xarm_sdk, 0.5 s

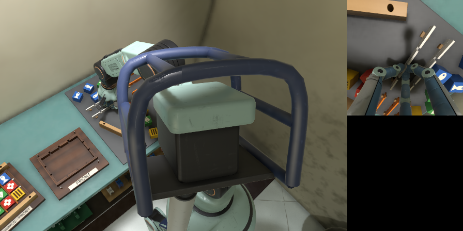R 511 41 26, 1 0 -100, 100 2 1, 0, tips 0 -10 146, 5 4 146, -5 4 145. Base. Camera -106 386 1132, 32 -41 -85, -64 -76 12
arm.set_servo_cartesian([510.6, 40.9, 25.7, 179.6, 0.0, 91.4])
arm.set_gripper_position(0)
arm.move_thumb(0.0, -9.6, 146.0)
arm.move_index(5.2, 4.3, 145.6)
arm.move_middle(-5.2, 4.3, 145.2)
base.move(0.0, 0.0, 0.0)

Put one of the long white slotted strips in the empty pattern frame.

arm.set_servo_cartesian([507.4, 49.4, 66.2, 179.6, 0.0, 91.4])
arm.set_gripper_position(151)
arm.move_thumb(0.0, 13.9, 130.7)
arm.move_index(-21.4, -12.7, 121.5)
arm.move_middle(20.3, -12.0, 123.0)
base.move(-0.1, 0.2, 0.0)
